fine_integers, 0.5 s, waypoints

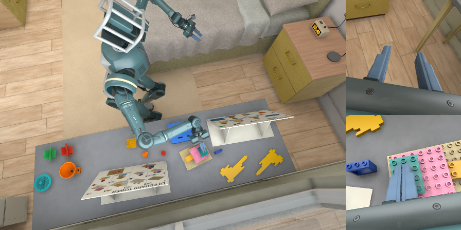R 546 -458 67, 38 -63 -68, -86 -52 0, 0. L 462 320 178, 80 -17 -57, -20 -98 1, 39. Base. Camera 403 -700 1256, -6 36 -93, 99 11 -2
54622,-45791,6685,22374,-12576,9720,5,46208,31956,17848,26844,-2717,13983,3926,0,0,0

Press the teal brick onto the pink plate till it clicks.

54253,-45852,6792,22439,-12590,9617,500,46231,31942,17755,26851,-2718,13973,3926,14,10,-1
